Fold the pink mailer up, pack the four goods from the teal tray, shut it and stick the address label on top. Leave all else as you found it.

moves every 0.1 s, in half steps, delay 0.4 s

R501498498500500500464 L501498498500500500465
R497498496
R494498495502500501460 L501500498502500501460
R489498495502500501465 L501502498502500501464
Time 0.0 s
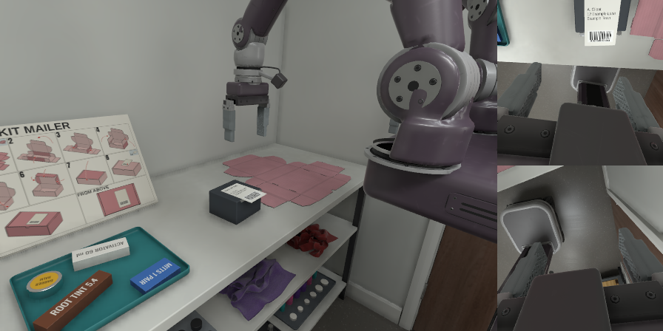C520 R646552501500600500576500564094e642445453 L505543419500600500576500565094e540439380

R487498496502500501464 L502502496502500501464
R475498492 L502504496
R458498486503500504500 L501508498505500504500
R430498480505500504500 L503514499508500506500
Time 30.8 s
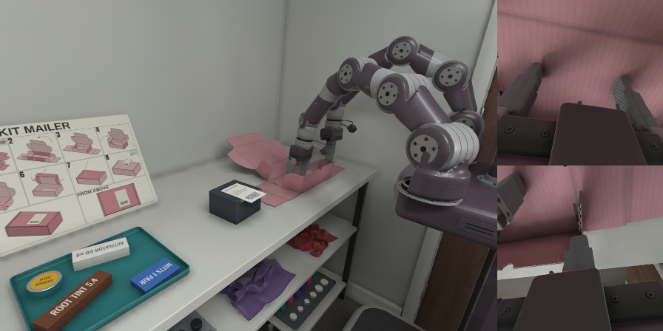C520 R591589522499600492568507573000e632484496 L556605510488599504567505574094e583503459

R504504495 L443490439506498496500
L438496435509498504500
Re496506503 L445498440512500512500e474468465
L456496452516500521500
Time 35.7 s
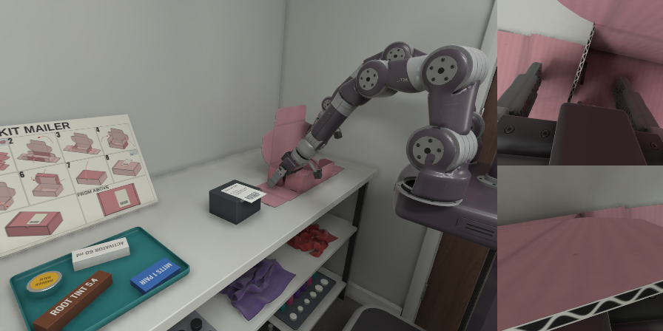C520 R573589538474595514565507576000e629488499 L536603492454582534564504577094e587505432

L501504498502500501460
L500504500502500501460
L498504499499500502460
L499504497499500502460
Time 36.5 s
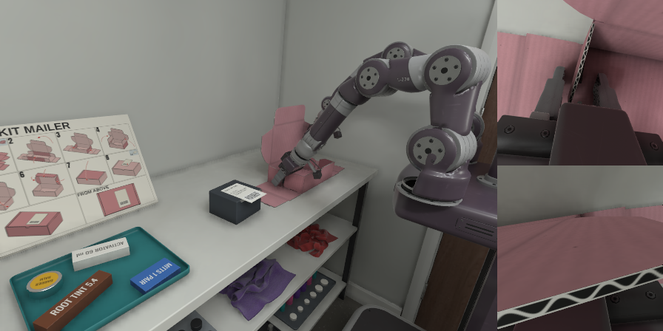C520 R573589538474595514565507576000e629488499 L536603492458583538567500574024e587505431

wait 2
R499490502
R499470502
R522464504498502495500
R561482507493502481500
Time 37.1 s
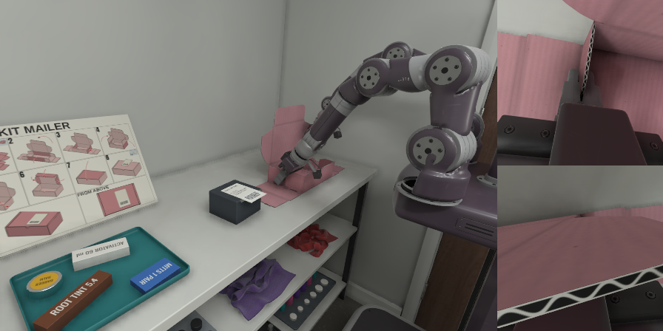C520 R573589538474595514565507576000e629488498 L536603492458582538567499574006e587505430

R580496514490502475500
R580500523488502474500
R573508537492500480500
R567520555496500489500
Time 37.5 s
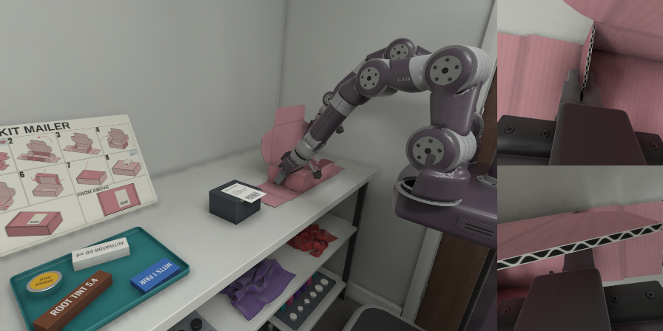C520 R577584539477596513566505575000e632486498 L536603492458582538567499574006e587505430

R563532564
R558538564
R550542553
R538546541
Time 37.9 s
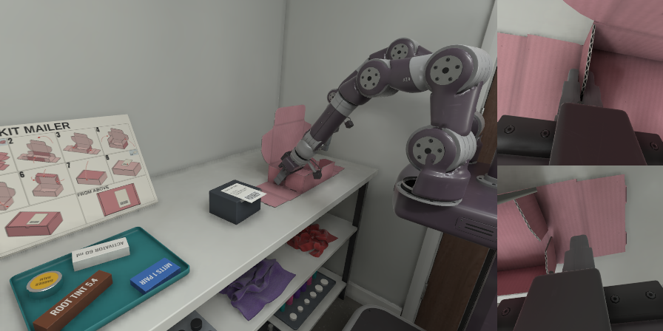C520 R593585546492600506567501575000e635485502 L536603492458582538567499574006e587505430

R525548527
R516550517
R509542509
R505528504
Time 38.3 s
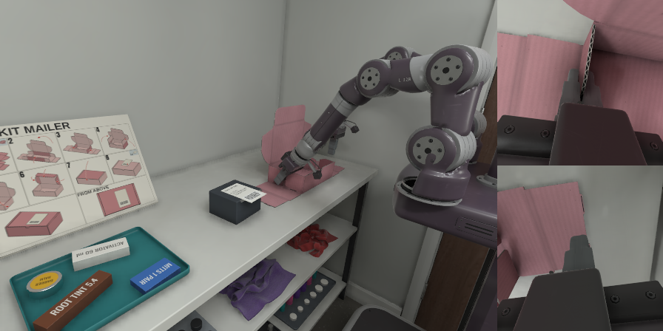C520 R605594558493600505567500575000e639490512 L536603492458582539567499574006e587505430

R503518499
R501516498
R501510498
hold
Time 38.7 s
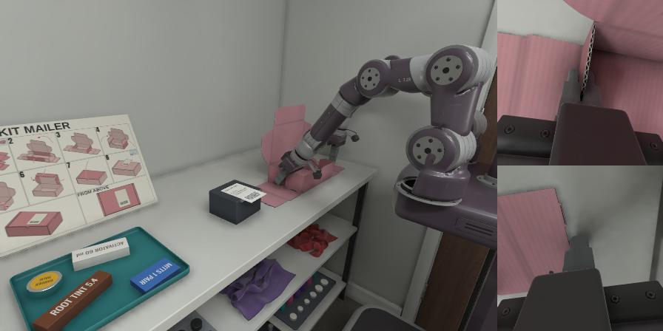C520 R608604562493600506567500575000e639497517 L536603492458582539567499574006e587505430

hold
R499506497
R496504494
R494502488
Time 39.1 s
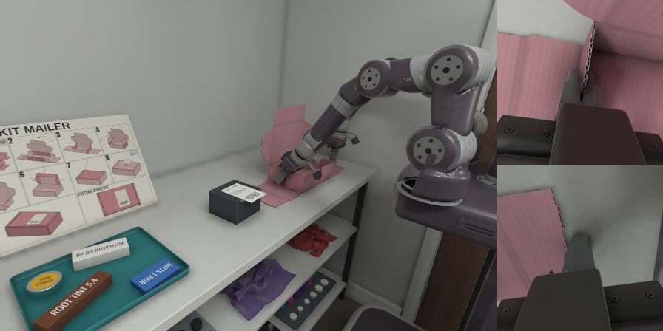C520 R608606562493600506567500575000e638499518 L536603492458582539567500574006e587505430

R490502484
R488502483
R493502488
R495500491
R496496494
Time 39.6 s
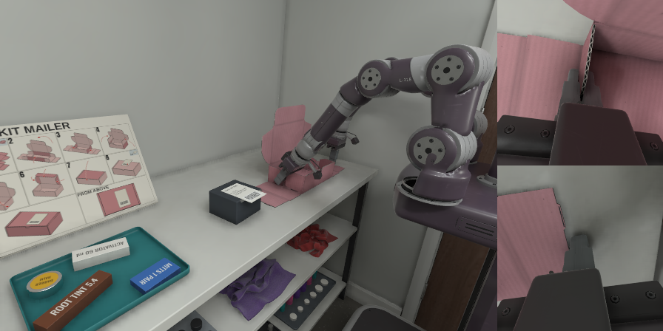C520 R608606561494600506567499575000e638499518 L536603492458582539567499574006e587505430

R496488494
R496482494
R495480493
R495478493
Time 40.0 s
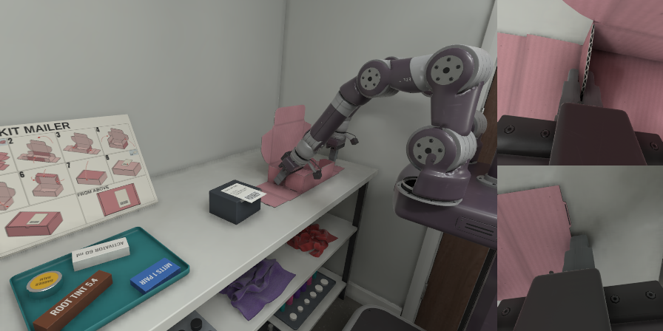C520 R607606560494600507567499575000e637498517 L536603492458582539567499575007e587505430

R493478492
R491480491
R490480489
R489478486
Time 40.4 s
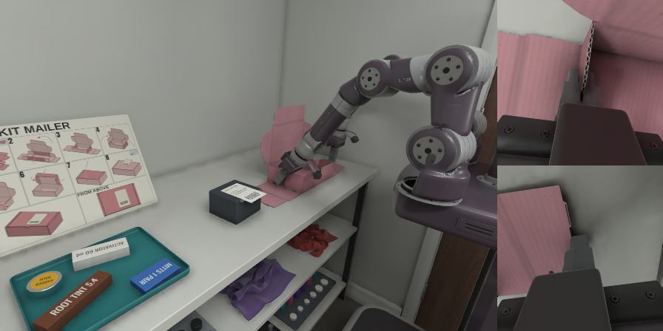C520 R606603559494600507567499575000e638497516 L536603492458582539566499575007e587505430

R486478482
R482478478496500503500
R478478476495500506500
R475480470489498510500
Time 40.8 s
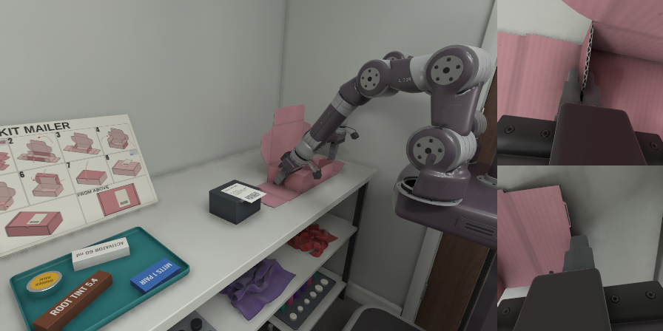C520 R605599558494600507567499574000e638494514 L536603491458582539566499575007e587505430

R470484466484498515500
R468496465478496518500
R474504467473496523500
R482516478477498520500
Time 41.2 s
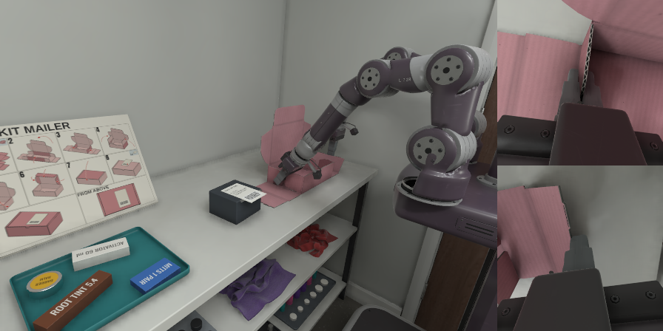C520 R602594555492600505567501574000e638490511 L536603491458582538566499575007e587505430

R490524489484498515500
R498528495491498509500
R504530500
R507530503503500499500
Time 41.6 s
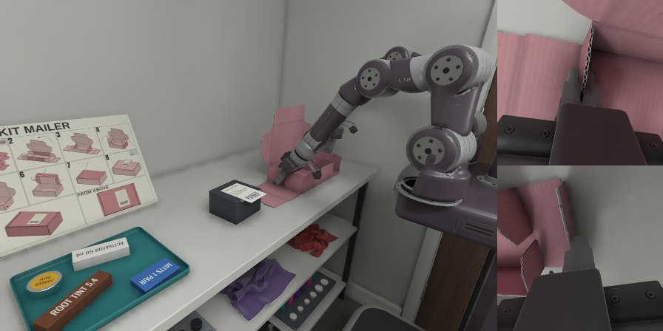C520 R596592548480597490564521574000e639491512 L536603491458582538566499575007e587505430

R506530505507500495500
R505530503510502489500
R502528501511502490500
R495516493508500493500
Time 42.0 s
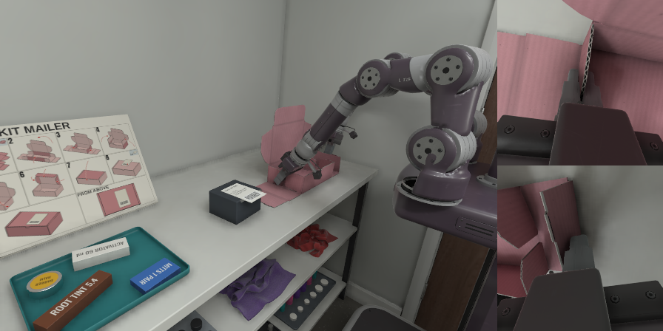C520 R595598547473595483561531573000e639496516 L536603491458582538566499575007e587505430

R491504487
R492500489
hold
hold
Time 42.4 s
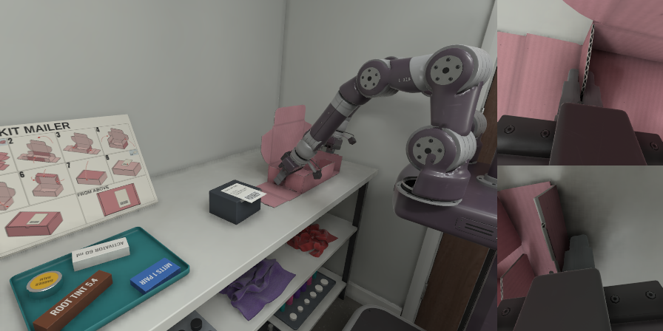C520 R596605548478597489564523574000e637499516 L536603492458582539567499575007e587505430

R497490496499500502500
R496480494498500504500
R495472493496500503500
R494470490496498505500
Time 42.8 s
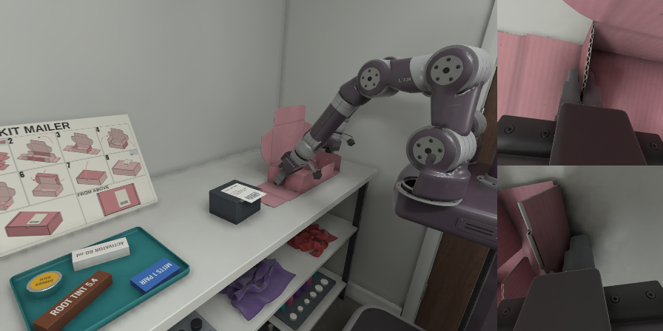C520 R595606547480597490564521574000e635499515 L536603492458582539567499575007e587505430

R490468489495498506500
R489466486492500507500
R485464481489500508500
R482462478489498510535
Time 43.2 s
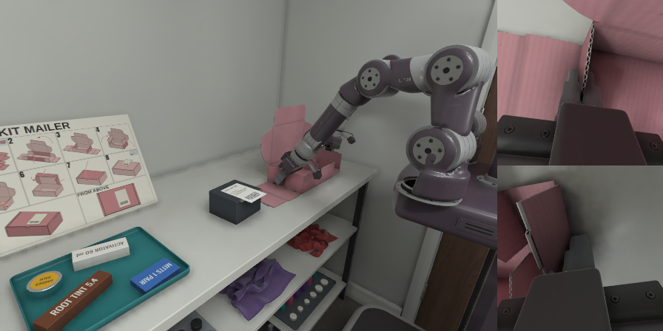C520 R595602546478597489564523574000e636497514 L536603492458582539567499575007e587505430

R481462480487498514500
R480466477483496516540
R475480473481496515523
R471498464485498513500
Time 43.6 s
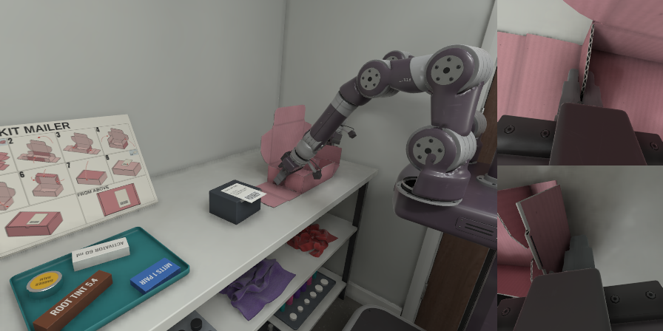C520 R592595544473595483562530572000e638493513 L536603492458582539566499575007e587505430

R469504458489500510500
R469500458
R472494462
R474494465503500499500
